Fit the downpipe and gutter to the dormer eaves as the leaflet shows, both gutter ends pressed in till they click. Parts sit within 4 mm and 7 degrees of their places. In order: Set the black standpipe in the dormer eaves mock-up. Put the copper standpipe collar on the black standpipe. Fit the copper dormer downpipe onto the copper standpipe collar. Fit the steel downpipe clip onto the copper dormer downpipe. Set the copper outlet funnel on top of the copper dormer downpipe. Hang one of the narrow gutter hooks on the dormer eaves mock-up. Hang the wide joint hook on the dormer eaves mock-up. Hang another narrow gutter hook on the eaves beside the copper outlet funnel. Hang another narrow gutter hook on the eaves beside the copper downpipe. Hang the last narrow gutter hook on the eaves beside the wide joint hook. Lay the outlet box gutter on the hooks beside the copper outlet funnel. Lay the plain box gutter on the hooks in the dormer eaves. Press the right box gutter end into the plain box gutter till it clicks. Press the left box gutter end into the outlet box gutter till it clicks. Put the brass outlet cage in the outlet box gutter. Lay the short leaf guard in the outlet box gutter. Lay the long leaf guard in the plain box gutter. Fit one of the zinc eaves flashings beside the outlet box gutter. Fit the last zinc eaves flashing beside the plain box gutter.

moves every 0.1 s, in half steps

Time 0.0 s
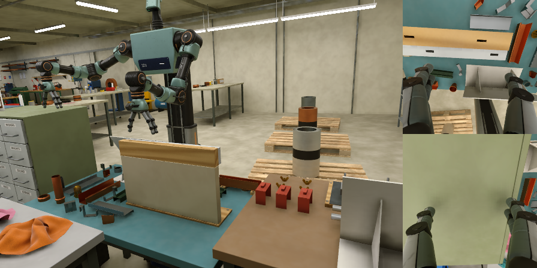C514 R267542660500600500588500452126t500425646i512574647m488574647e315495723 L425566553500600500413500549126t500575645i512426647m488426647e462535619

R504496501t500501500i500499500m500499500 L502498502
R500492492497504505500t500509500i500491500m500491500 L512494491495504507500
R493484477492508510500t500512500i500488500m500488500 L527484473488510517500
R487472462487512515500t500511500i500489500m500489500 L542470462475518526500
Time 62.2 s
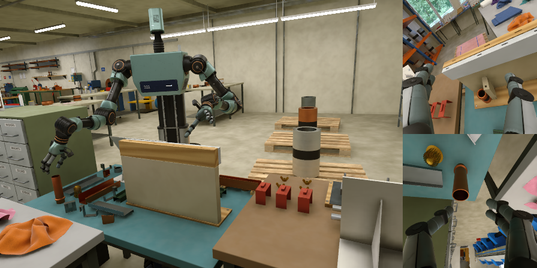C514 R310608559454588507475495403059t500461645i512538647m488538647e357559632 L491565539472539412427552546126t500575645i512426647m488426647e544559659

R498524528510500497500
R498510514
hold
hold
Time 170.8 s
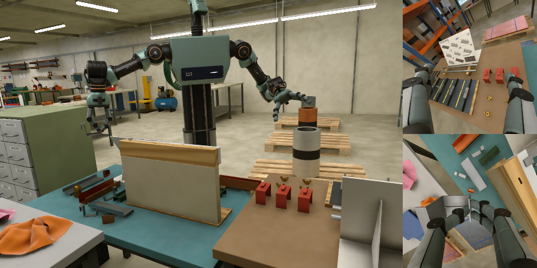C514 R391554519490600498588509546000t500493645i512507646m488507646e370508594 L591550529503539408417552519126t500575645i512426647m488426647e602544660

B484559500
B483564500
B482568499
B482570499
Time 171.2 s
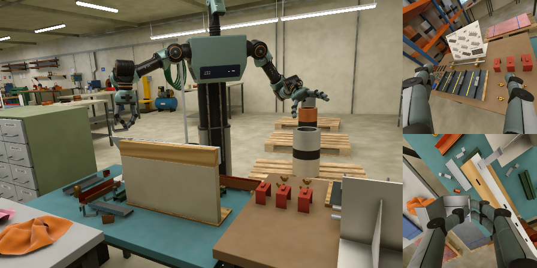C514 R415554531490600498588509546000t500493645i512507646m488507646e394509606 L615549541503539408417552519126t500575645i512426647m488426647e626544672

B483568499
B483567500
B483564500
B484559499
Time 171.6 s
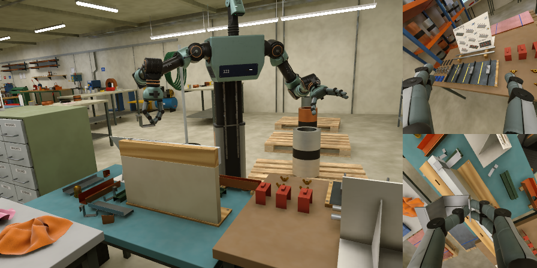C514 R444554545490599498588510546000t500493645i512507646m488507646e420509619 L645550554503539408416551519126t500575645i512426647m488426647e652544684

B486552499
B488545499
B491535500
B493527500
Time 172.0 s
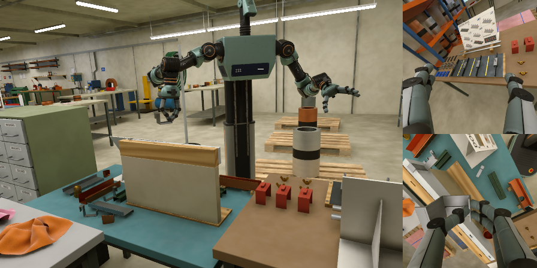C514 R461553554490599498588510546000t500493645i512507646m488507646e438509628 L662550562503539408416551519126t500575645i512426647m488426647e670544692

B496515500
B499506500
hold
hold
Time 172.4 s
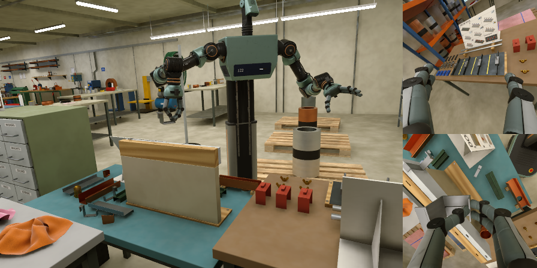C514 R463554554490599498588510546000t500493645i512507646m488507646e442509629 L663550563503539408416552519126t500575645i512426647m488426647e674544694

hold
hold
hold
L504498505
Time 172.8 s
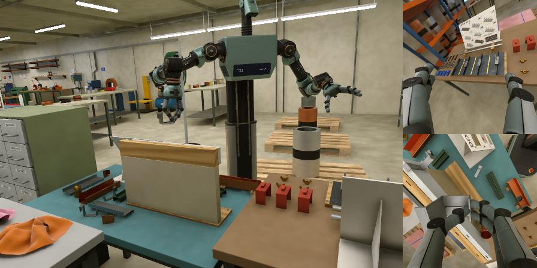C514 R463554554490599498588510546000t500493645i512507646m488507646e442508629 L663550563503539408417552519126t500575645i512426647m488426647e674544694

hold
hold
hold
R501498503500498500500
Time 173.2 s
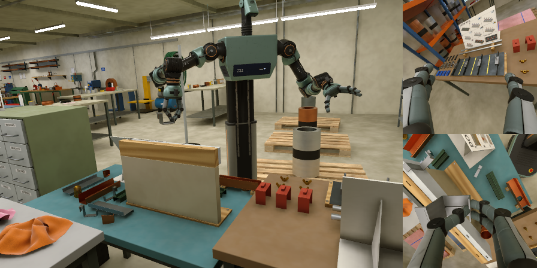C514 R462554554490599498588510546000t500493645i512507646m488507646e442509629 L663549563503539408417552519126t500575645i512426647m488426647e674544694

R506508496501488498500
R513522488503474495500
R517538480502458492500
R519546476502450492500
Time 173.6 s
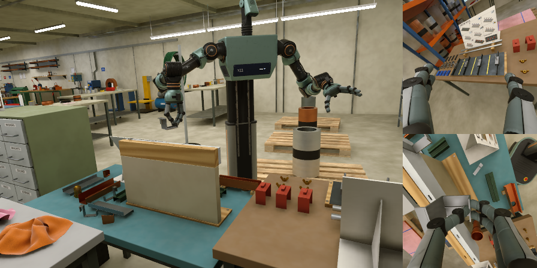C514 R465560551495600498576505564000t500493645i512507646m488507646e446516627 L663549563503539408417552519126t500575645i512426647m488426647e674544694

R519550476503448495500
R521548477503448495500
R513544475502460496500
R504538475501472498500
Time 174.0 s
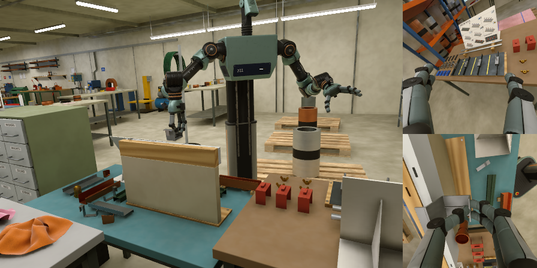C514 R468569546499600500554501584000t500493645i512507646m488507646e456528623 L663549563503539408417552519126t500575645i512426647m488426647e674544694

R498530481500486500500
R495520488500494500500
R496508495
hold
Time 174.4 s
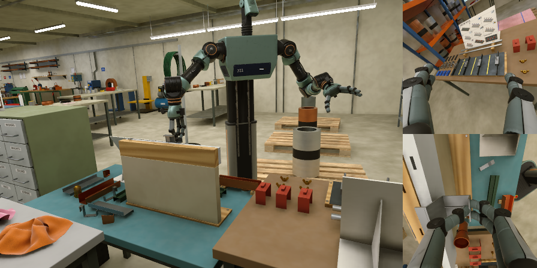C514 R467575542500600501548500587000t500493645i512507646m488507646e461531620 L663549563503539408417552519126t500575645i512426647m488426647e674544694

hold
hold
hold
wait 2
R496502495496502503500
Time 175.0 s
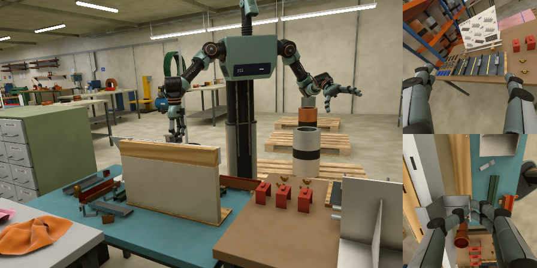C514 R467574542499600500549500587000t500493645i512507646m488507646e461531620 L663549563503539408417552519126t500575645i512426647m488426647e674544694

R492506489494502504500
R495508493
R498508499
R500506500
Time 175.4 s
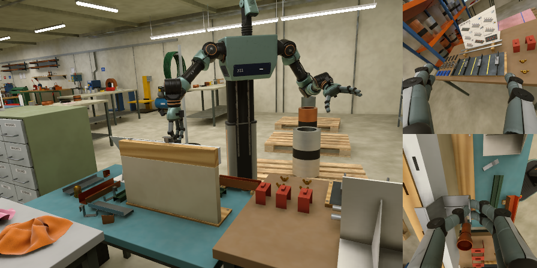C514 R466577541498600498549503587000t500493645i512507646m488507646e461531620 L663549563503539408417552519126t500575645i512426647m488426647e674544694

R500502500
R500502500497500501500
R500502500
R500504500497500501500
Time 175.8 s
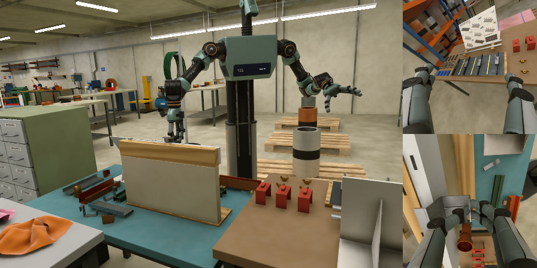C514 R466578540498600497549504587000t500493645i512507647m488507646e462532620 L663549563503539408417552519126t500575645i512426647m488426647e674544694

R500504500497500501500
R499502502
hold
hold
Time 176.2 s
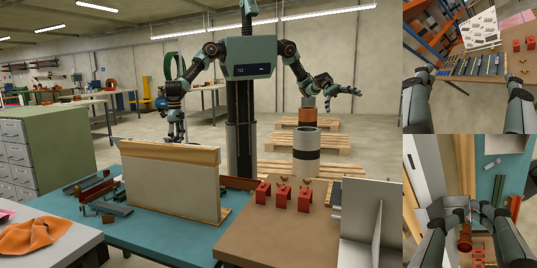C514 R466579540498600496549504587000t500493645i512507647m488507646e462532621 L663549563503539408416552519126t500575645i512426647m488426647e674544694

R499504502502500501500
R499512502505500498500
R500516500
R500512500
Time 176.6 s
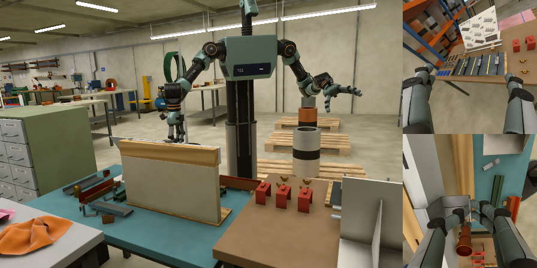C514 R466581540498600499549502587000t500493645i512507647m488507646e463533620 L663549563503539408417552519126t500575645i512426647m488426647e674544694

R501510503499502502500
R501508503496502503500
R499506502496500503500
R499500502
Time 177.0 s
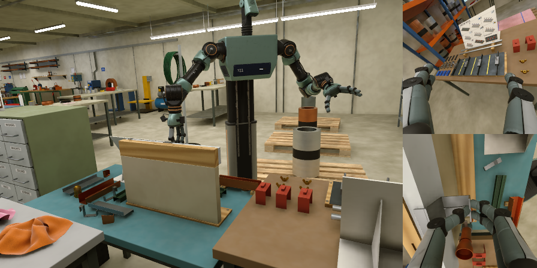C514 R466583540497600498550503587000t500493645i512507647m488507646e464534621 L663549563503539408417552519126t500575645i512426647m488426647e674544694

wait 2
Rt500518490i500485493m500485493
Rt500506497i500495498m500495498
Rt500499500i500501500m500501500
Rt500498500i500502500m500502500
Rt500497500i500503500m500503500
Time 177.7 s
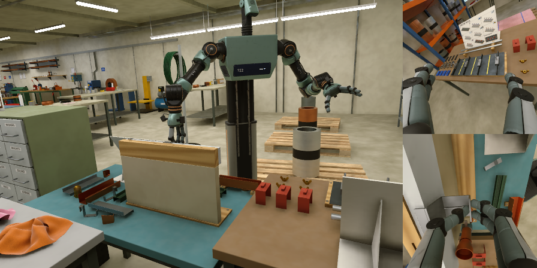C514 R466583540497600498550504587000t500492645i512509647m488509647e464534621 L663549563503539408417552519126t500575645i512426647m488426647e674544694

Rt500496500i500504500m500504500
Rt500491500i500509499m500509499
Ri500507499m500507499
Rm500505500
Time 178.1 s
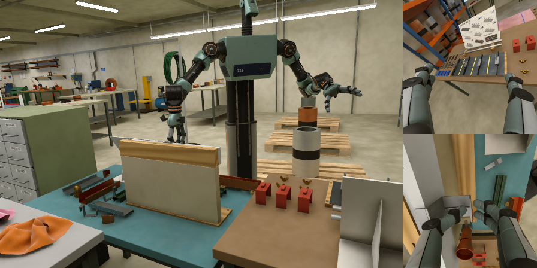C514 R466583540497600497550504587011t500486645i512514647m488515646e464534621 L663549563503539408416552519126t500575645i512426647m488426647e674544694

Ri500502500
R501494503
R501476503
R501456503
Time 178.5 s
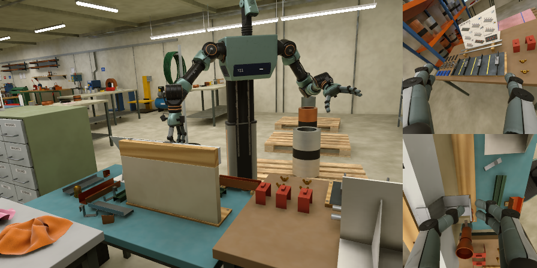C514 R466583540497600498550504587018t500482645i512517646m488518647e463534621 L663549563503539408417552519126t500575645i512426647m488426647e674544694

R501452503
R501462503
R501480503
hold
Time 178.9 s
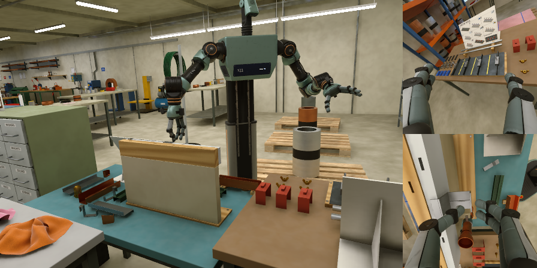C514 R466574540497600497550504587018t500482645i512517646m488518647e461531620 L663549563503539408417552519126t500575645i512426647m488426647e674544694

hold
hold
R496498512499512502500t500497500i500503500m500502500
R494496520498526504500
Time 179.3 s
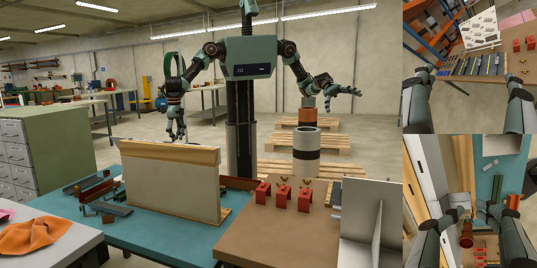C514 R466574541496600497554504584020t500481645i512519646m488519647e461531620 L663550563503539408417552519126t500575645i512426647m488426647e674544694

R494494530498540504500
R493496535497550505500
R493502537499558506500m500501500
R494510533497560505500
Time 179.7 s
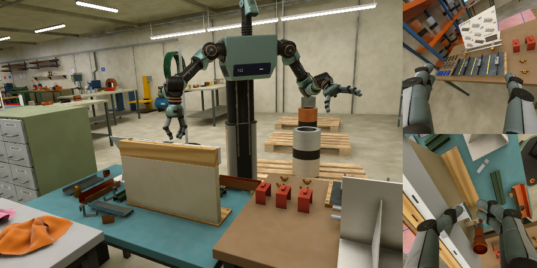C514 R464575548491600498580508559024t500479645i512520646m488520647e456529626 L663549563503539408417552519126t500575645i512426647m488426647e674544694

R494518526497562505500
R493528523497562505500
R493538519497562505500
R494548520495564506500
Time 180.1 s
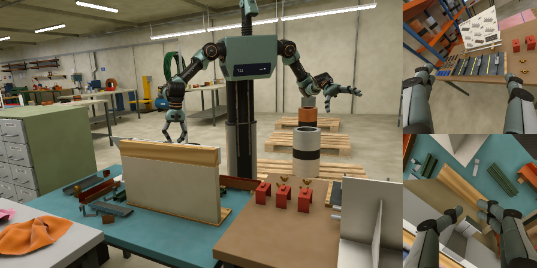C514 R462581552487599501598512518024t500479645i512520646m488520647e455530629 L663549563503539408417552519126t500575645i512426647m488426647e674544694

R495556522492566507500
R496564529489568508500
R500566536486568506500
R501564541481570506500
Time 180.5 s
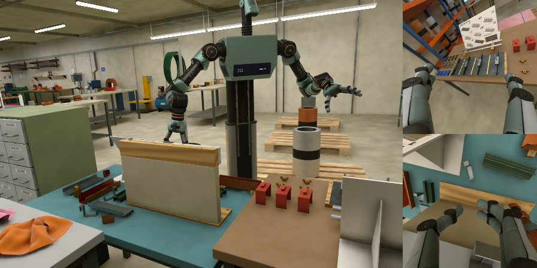C514 R462595558483599500593516468024t500479645i512520646m488520647e458535635 L663549563503539408417552519126t500575645i512426647m488426647e674544694

R500558540479570505500
R498556535478572500500
R494556526479572498500
R485562517481574497500
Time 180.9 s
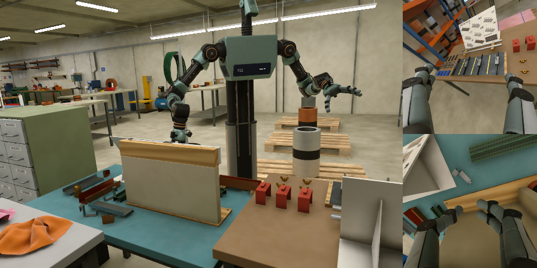C514 R461606564481598495569510429024t500479645i512520646m488520647e458537644 L663549563503539408417552519126t500575645i512426647m488426647e674544694

R481566506483572498500
R476574503487572498500
R482578504492568498500
R488576505494562499500
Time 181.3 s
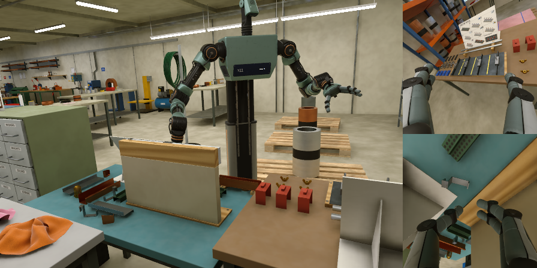C514 R456624565480598497519501402024t500479645i512520646m488520647e465543643 L663549563503539408416552519126t500575645i512426647m488426647e674544693

R498564508496548500500
R503548508497534501500
R504534509499524502500
R504520506500514500500
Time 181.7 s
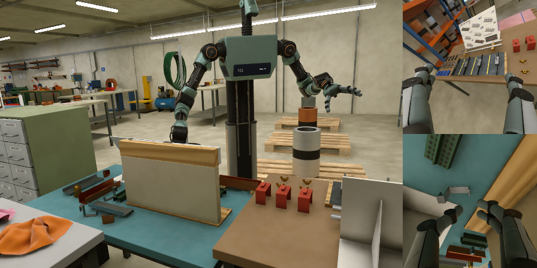C514 R457634566480598501496500400024t500479645i512520646m488520647e472547640 L663549563503539408416552519126t500575645i512426647m488426647e674544694

R503510504500506500500
hold
hold
hold
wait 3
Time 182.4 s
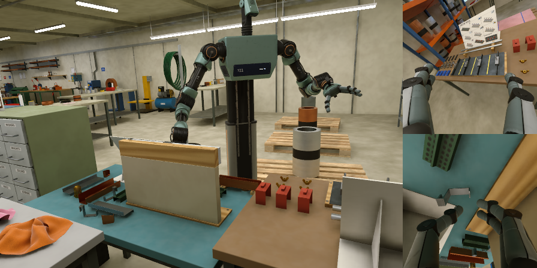C514 R457635566480598501494500400024t500479645i512520646m488520647e473548639 L663549563503539408417552519126t500575645i512426647m488426647e674544694

R501516503t500501500m500499500
R503534504499502502500t500507498i500495499m500494498
R504542502t500503500i500497500m500497500
R504540502t500506498i500496499m500495499
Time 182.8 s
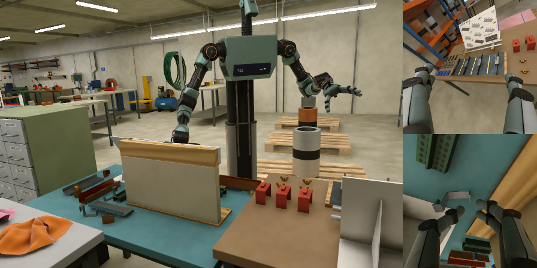C514 R457639566479598501494500400019t500482645i512519646m488518646e476549637 L663549563503539408417552519126t500575645i512426647m488426647e674544694

R502538501t500513495i500489497m500489497
R501540503t500502500i500499500m500499500
R499532502t500507498i500493498m500494498
R501522503t500492504i500504502m500505502
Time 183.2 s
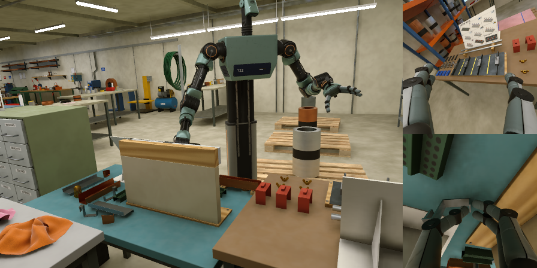C514 R457648566479598501493500400005t500490642i512513645m488512645e481550633 L663549563503539408416552519126t500575645i512426647m488426647e674544694

R501510503
hold
Rt500497501
hold
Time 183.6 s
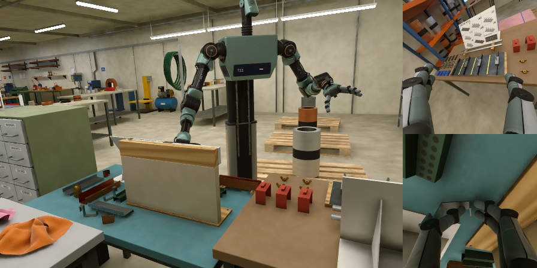C514 R457650566479598501494500400015t500483646i512516646m488516646e482550632 L663549563503539408417552519126t500575645i512426647m488426647e674544694

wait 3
R498498499
hold
hold
R499500502
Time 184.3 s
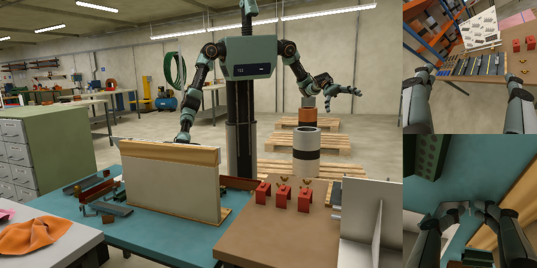C514 R457650566479598501494500400015t500483646i512516646m488516646e482550631 L663549563503539408417552519126t500575645i512426647m488426647e674544694

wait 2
R502498501
Rt500505500i500496500m500496500
R501498503
Rt500505500i500495500m500495500
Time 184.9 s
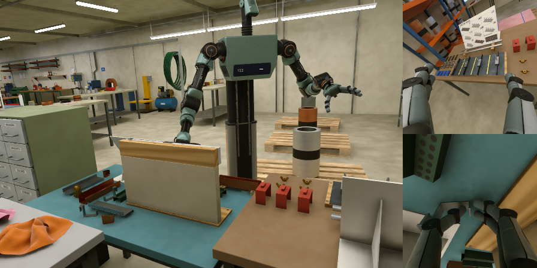C514 R457650566479598501494500400012t500485646i512514646m488514646e482550631 L663549563503539408417552519126t500575645i512426647m488426647e674544694

Rt500506500i500495500m500495500
Rt500505500i500495500m500495500
Rt500505500i500495500m500495500
R499496502t500504500i500495500m500495500
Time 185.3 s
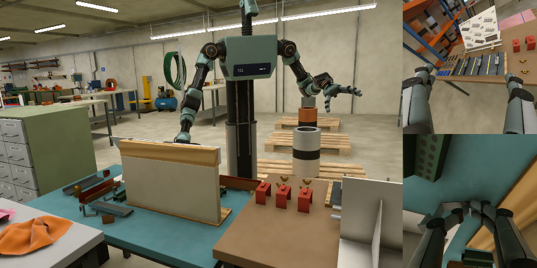C514 R457650566479598501494500400001t500491646i512509647m488509647e482550631 L663549563503539408417552519126t500575645i512426647m488426647e674544694

R499478502t500503498i500499499m500499499
R499458502t500506497i500497498m500497498
R499454502t500508496i500496497m500496497
R501464503m500496498
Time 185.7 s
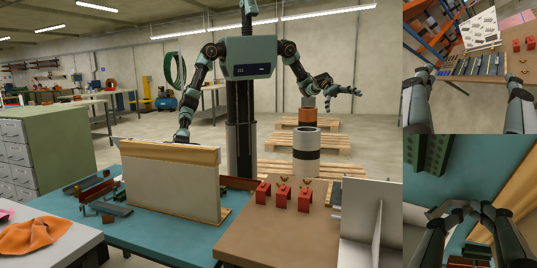C514 R457644566479598501494500400000t500491646i512509646m488508646e478550636 L663549563503539408417552519126t500575645i512426647m488426647e674544694

R502478501i500495498
hold
R502498501
hold
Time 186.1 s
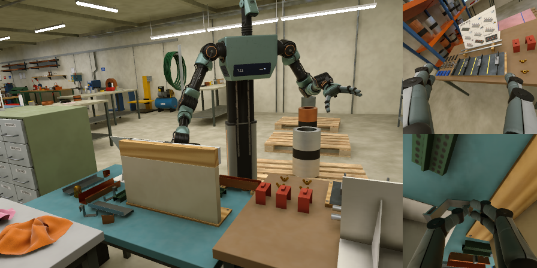C514 R457642566479598501494500400000t500491646i512508646m488508646e477549637 L663549563503539408417552519126t500575645i512426647m488426647e674544694

hold
hold
R501498503
hold
R501498503
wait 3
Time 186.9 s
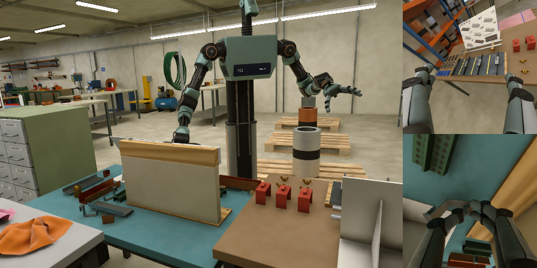C514 R457642566479598501494500400000t500491646i512508646m488508646e477549637 L663549563503539408417552519126t500575645i512426647m488426647e674544694

R504484500501486498500
R508470497503472499500
R515456497502458501500
R520446497502446501500
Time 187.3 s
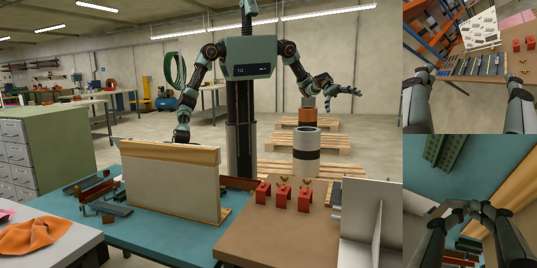C514 R459637566479598498511501401000t500491646i512508646m488508646e475549640 L663549563503539408417552519126t500575645i512426647m488426647e674544694

R526438498504434502500
R531436496503430504500
R534436490501426507500
R535438489500426509500
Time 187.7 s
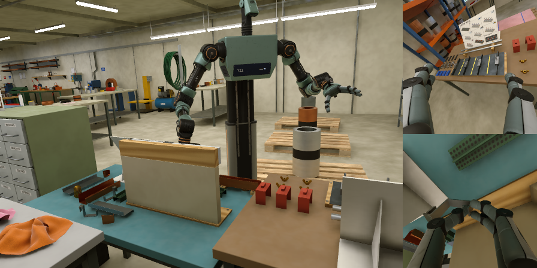C514 R465624564479597489557503418000t500491646i512508646m488508646e470547647 L663549563503539408417552519126t500575645i512426647m488426647e674544694

R535440484502428510500
R539436482499426511500
R542432479499426511500
R547426479497426510500
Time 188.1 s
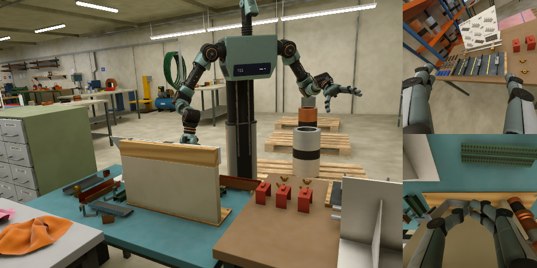C514 R472613560480596479588508452000t500491646i512508646m488508646e467545650 L663549563503539408417552519126t500575645i512426647m488426647e674544693

R548422480498428508500
R553418480499426506500
R555418481499428506500
R549422483500430504500
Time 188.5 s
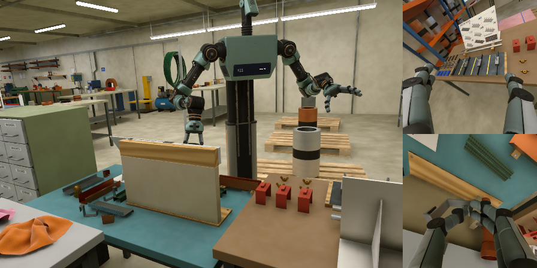C514 R485595555490594468599514509000t500491646i512508646m488508646e463542648 L663549563503539408417552519126t500575645i512426647m488426647e674544693

R538432483502438505500
R527438478502440505500
R515444470503444508500
R503448463501446512500
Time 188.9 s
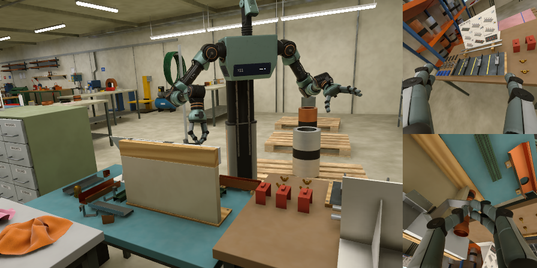C514 R491582550499595467585518550000t500491646i512508646m488508646e460538641 L663549563503539408416552519126t500575645i512426647m488426647e674544693

R490450450498444513500
R479452440497444514500
R472466441498454513500
R474486449497466510500
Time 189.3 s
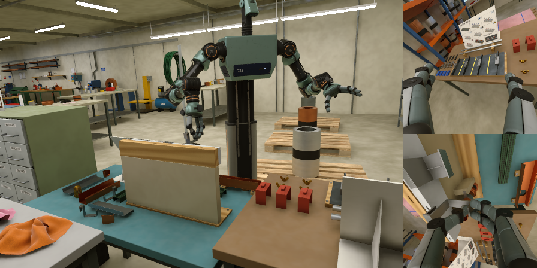C514 R488573539503594467559525577000t500491646i512508646m488508646e460536631 L663549563503539408417552519126t500575645i512426647m488426647e674544694

R481502463497480505500
R489512481
R496510495
hold
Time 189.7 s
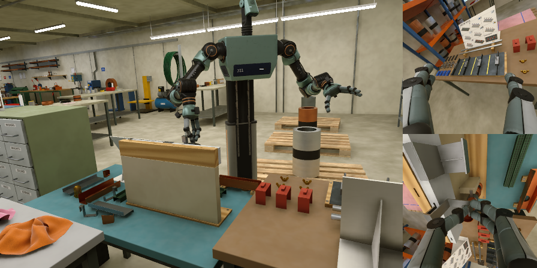C514 R485575533504594467551527582000t500491646i512508646m488508646e463537628 L663549563503539408417552519126t500575645i512426647m488426647e674544694

R499496502499500502500
hold
hold
R501498503
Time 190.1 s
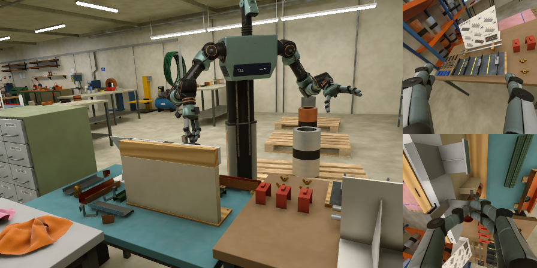C514 R485575533503594467551527582000t500491646i512508646m488508646e463537628 L663549563503539408417552519126t500575645i512426647m488426647e674544694

Rt500509496m500497499
hold
hold
R497504496
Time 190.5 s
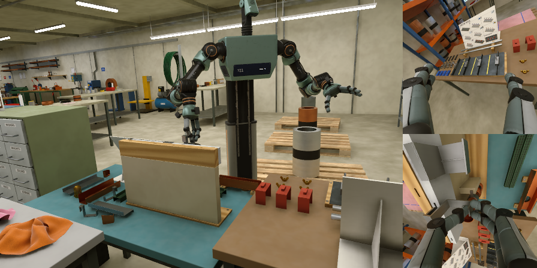C514 R485575533503594467551527582000t500492646i512509646m488509646e463537628 L663549563503539408417552519126t500575645i512426647m488426647e674544694

R495510493
R496510494
R496510498
hold
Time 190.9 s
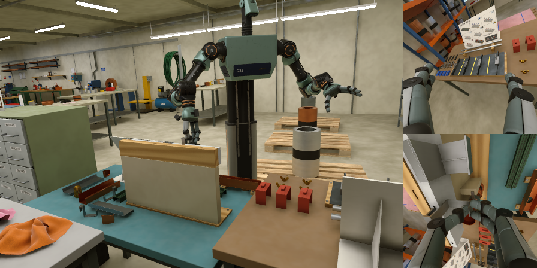C514 R484577531503594467551527582000t500492646i512509646m488509646e465538627 L663550563503539408417552519126t500575645i512426647m488426647e674544694

R499502502
R499502502
R499504502
R499504502497500501500
